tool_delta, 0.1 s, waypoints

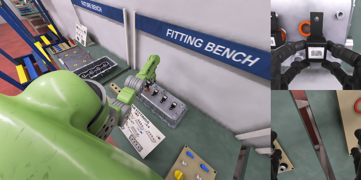R 459 638 -288, 0 100 0, -45 0 89, 126, tips 18 -74 147, 18 74 147, -18 74 147, -18 -74 147. L 137 663 593, 0 100 0, -70 0 71, 27, tips 18 22 146, 18 -22 145, -18 -16 145, -18 16 145. Base. Head 38 53. Camera 806, 0 80 60, 100 0 0

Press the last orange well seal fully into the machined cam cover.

R500500500i500500500m500500500 L499500471500500500486t500475489i500535482m500525489r500474487 B500500500 E499500
